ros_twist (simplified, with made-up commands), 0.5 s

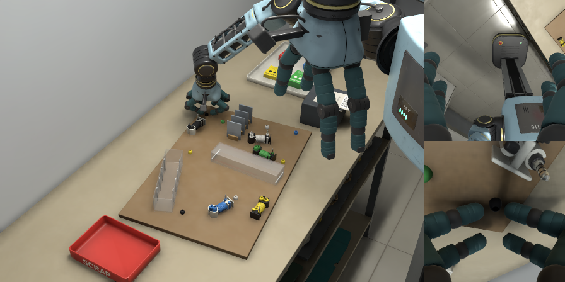R 311 -693 13, -12 -27 -96, 91 -41 0, 17, tips 19 -17 109, 19 17 109, -19 16 109, -19 -16 109. L 463 196 634, 0 0 -100, 0 -100 0, 112, tips 19 66 131, 19 -66 131, -19 -66 131, -19 66 131. Base. Camera 766 705 1040, -25 -75 -61, -95 32 0

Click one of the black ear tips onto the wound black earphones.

right_twist: {linear: {x: 0.000, y: 0.000, z: 0.000}, angular: {x: 0.00, y: 0.00, z: 0.00}}
right_gripper: {position: 0.015}
right_thumb: {thumb_x: 0.000, thumb_y: 0.005, thumb_z: 0.002}
right_index: {index_x: 0.000, index_y: -0.005, index_z: 0.001}
right_middle: {middle_x: 0.000, middle_y: -0.005, middle_z: 0.001}
right_ring: {ring_x: 0.000, ring_y: 0.005, ring_z: 0.001}
left_twist: {linear: {x: 0.000, y: 0.001, z: 0.000}, angular: {x: 0.00, y: 0.00, z: 0.00}}
left_gripper: {position: 0.112}
left_thumb: {thumb_x: 0.000, thumb_y: 0.000, thumb_z: 0.000}
left_index: {index_x: 0.000, index_y: 0.000, index_z: 0.000}
left_middle: {middle_x: 0.000, middle_y: 0.000, middle_z: 0.000}
left_ring: {ring_x: 0.000, ring_y: 0.000, ring_z: 0.000}
cmd_vel: {linear: {x: 0.000, y: 0.000}, angular: {z: 0.000}}
